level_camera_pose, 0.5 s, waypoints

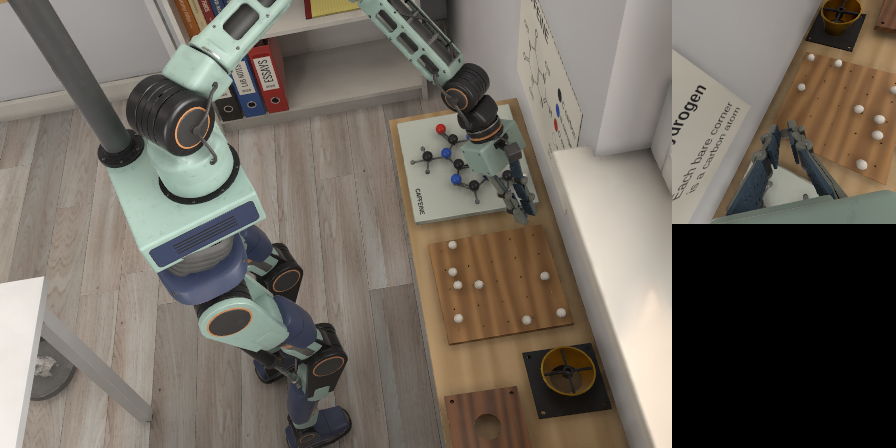R 173 1176 809, 34 87 -36, -73 0 -69, 16. Base. Camera 1260, -13 81 57, 99 16 0
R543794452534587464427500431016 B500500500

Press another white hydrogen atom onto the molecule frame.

R540797475529587459419500442000
